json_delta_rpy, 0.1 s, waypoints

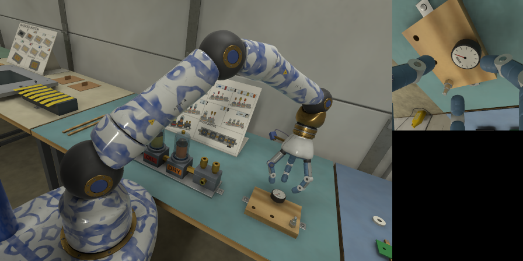R 435 -347 95, -29 0 -96, 48 -86 -15, 58, tips 0 -37 146, 32 18 147, -32 19 146. Base. Camera -152 -301 510, 80 36 -48, 47 -87 13

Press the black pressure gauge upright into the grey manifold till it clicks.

{"arm": {"position": {"x": -0.5, "y": 0.5, "z": 1.3}, "rotation": {"roll": -0.2, "pitch": -0.1, "yaw": -0.1}, "grip": 0.40, "thumb": {"thumb_x": 0.0, "thumb_y": -0.1, "thumb_z": 0.0}, "index": {"index_x": 0.0, "index_y": 0.1, "index_z": -0.1}, "middle": {"middle_x": 0.4, "middle_y": -0.6, "middle_z": -0.1}}, "base": {"forward": 0.0, "left": -0.2, "turn_left": 0.0}}
